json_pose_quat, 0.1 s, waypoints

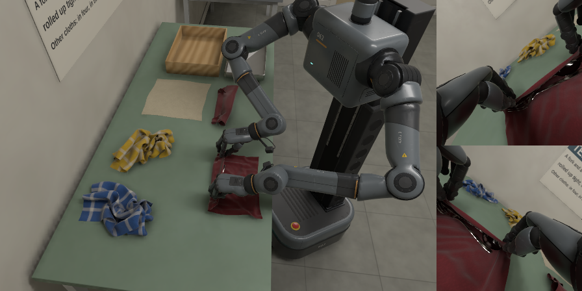R 509 -8 50, 37 -16 -91, 84 -37 40, 0, tips 16 39 125, 24 52 125, 6 51 125, -14 43 56. L 603 146 49, 34 -22 -91, -76 50 -41, 0, tips 15 -38 124, 24 -50 125, 6 -50 125, -14 -42 56. Base. Camera 857 720 963, -28 -62 -73, -92 40 1
{"right": {"position": [0.509, -0.008, 0.050], "rotation": [0.171, 0.819, 0.536, 0.115], "gripper": 0.000, "thumb": [0.016, 0.039, 0.125], "index": [0.024, 0.052, 0.125], "middle": [0.006, 0.051, 0.125], "ring": [-0.014, 0.043, 0.056]}, "left": {"position": [0.603, 0.146, 0.049], "rotation": [0.099, -0.463, 0.862, -0.183], "gripper": 0.000, "thumb": [0.015, -0.038, 0.124], "index": [0.024, -0.050, 0.125], "middle": [0.006, -0.050, 0.125], "ring": [-0.014, -0.042, 0.056]}, "base": [0.000, 0.000, 0.000]}

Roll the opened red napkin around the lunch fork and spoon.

{"right": {"position": [0.499, -0.002, 0.046], "rotation": [0.186, 0.816, 0.533, 0.125], "thumb": [0.020, 0.064, 0.115], "index": [0.023, 0.038, 0.120], "middle": [0.006, 0.042, 0.119]}, "left": {"position": [0.595, 0.151, 0.045], "rotation": [0.107, -0.461, 0.858, -0.198], "thumb": [0.019, -0.063, 0.115], "index": [0.023, -0.037, 0.120], "middle": [0.006, -0.038, 0.119], "ring": [-0.013, -0.042, 0.056]}, "base": [0.000, 0.000, 0.001]}
